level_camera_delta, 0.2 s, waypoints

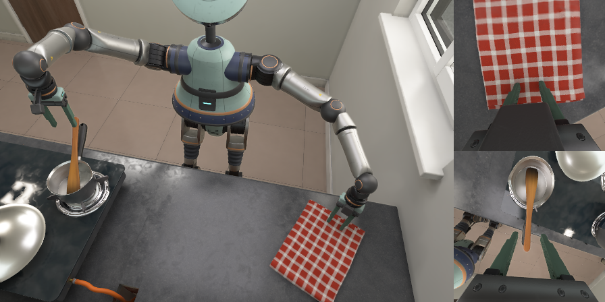R -504 655 598, -9 99 5, -99 -9 -10, 48. L 441 988 411, -15 97 -20, -80 0 60, 40. Camera 1014, 2 80 60, 100 -3 0

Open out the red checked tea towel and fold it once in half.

R500500500 L500503500500500500500
